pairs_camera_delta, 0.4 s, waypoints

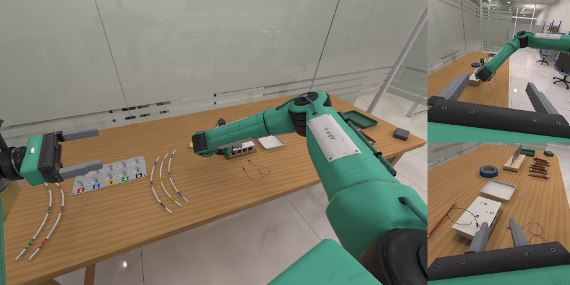R 98 8 866, 67 2 74, 71 25 -66, 40. L -282 11 455, 89 -22 41, 45 62 -64, 110. Camera 654, 0 -79 -61

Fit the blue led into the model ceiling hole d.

R: position x=+45 y=-7 z=-14 rotation rx=-22.7 ry=-13.7 rz=+3.4 | L: position x=+1 y=+0 z=+0 rotation rx=+0.1 ry=+0.0 rz=+0.0
